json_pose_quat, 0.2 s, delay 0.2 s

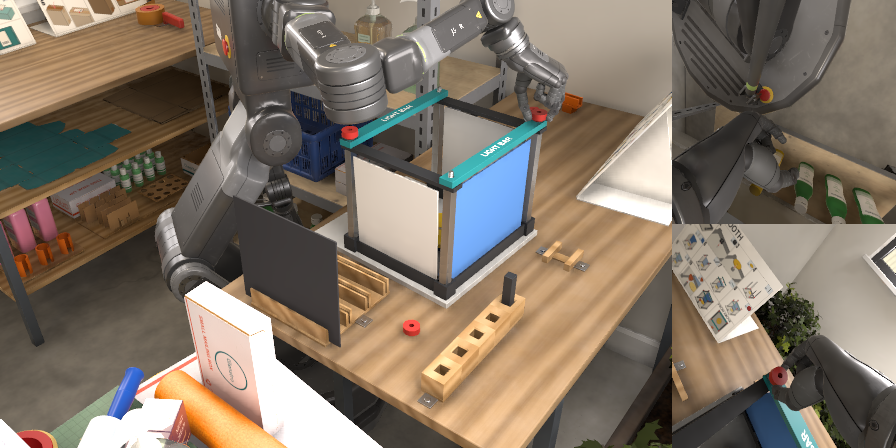R 373 -477 1069, 1 0 -100, 87 -49 1, 11, tips 15 29 124, 16 65 125, 7 45 62, -10 43 56, -22 42 51. L 55 309 389, 14 72 -68, -8 69 72, 27, tips 15 -17 124, 15 -76 126, 7 -44 74, -10 -40 66, -21 -39 59. Base. Camera -322 -1467 1629, 24 79 -56, 95 -32 -5
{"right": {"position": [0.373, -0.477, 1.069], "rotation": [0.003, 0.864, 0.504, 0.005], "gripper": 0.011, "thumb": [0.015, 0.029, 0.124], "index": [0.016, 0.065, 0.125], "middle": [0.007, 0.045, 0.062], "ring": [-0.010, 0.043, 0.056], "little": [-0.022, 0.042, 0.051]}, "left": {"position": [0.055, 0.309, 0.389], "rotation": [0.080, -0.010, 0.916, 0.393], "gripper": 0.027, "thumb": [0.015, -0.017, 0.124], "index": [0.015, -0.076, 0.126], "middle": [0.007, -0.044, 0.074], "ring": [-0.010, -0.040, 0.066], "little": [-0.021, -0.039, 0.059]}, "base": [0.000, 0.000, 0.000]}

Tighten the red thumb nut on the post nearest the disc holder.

{"right": {"rotation": [0.000, 0.924, 0.383, 0.007], "gripper": 0.000, "thumb": [0.019, 0.052, 0.116], "index": [0.019, 0.043, 0.117], "ring": [-0.011, 0.044, 0.055], "little": [-0.021, 0.041, 0.051]}, "left": {"index": [0.015, -0.075, 0.126], "ring": [-0.010, -0.040, 0.065]}}
